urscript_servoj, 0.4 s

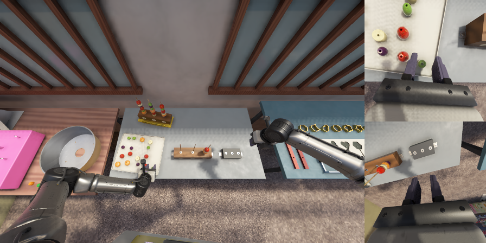R joints 69 66 -94 111 73 -71 48, 436 -354 318, 0 0 -100, 0 -100 0, 24. L joints 27 45 -105 106 -24 -66 -67, 277 218 79, 63 0 -78, 1 -100 1, 35. Torso joints 552. Base. Head 6 64. Camera 221 6 940, 43 4 -90, 10 -99 0
servoj([1.2052, 1.1467, -1.6457, 1.9339, 1.2733, -1.2476, 0.8412]) # right
rq_move(189) # right
servoj([0.4741, 0.7851, -1.8386, 1.8444, -0.4227, -1.1579, -1.1719]) # left
rq_move(159) # left
set_torso([0.552])
set_base([0.000, 0.000, 0.0000])
set_head([0.1009, 1.1221])

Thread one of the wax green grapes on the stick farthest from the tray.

servoj([0.4659, 0.7786, -1.8377, 1.8163, -0.4324, -1.1420, -1.1591]) # left
set_head([0.1025, 1.1216])
